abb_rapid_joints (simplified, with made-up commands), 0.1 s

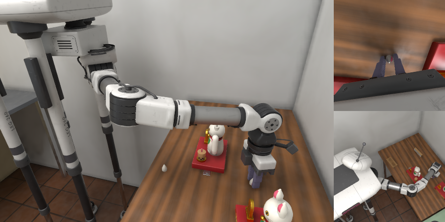R joints 57 93 -99 76 -85 81 2, 816 -212 15, 1 -1 -100, 27 -96 1, 23. Torso joints 642. Base. Camera 677 -744 531, -21 86 -47, 98 21 -4
MoveAbsJ [57.3,93.3,-99.5,75.6,-85.1,81.4,1.9], v10, fine, tool0;
g_MoveTo 23.1;
Set_torso [641.6];
Set_base [0.0,0.0,0.0];

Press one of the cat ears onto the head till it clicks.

g_MoveTo 0.5;
Set_base [0.1,0.0,0.0];
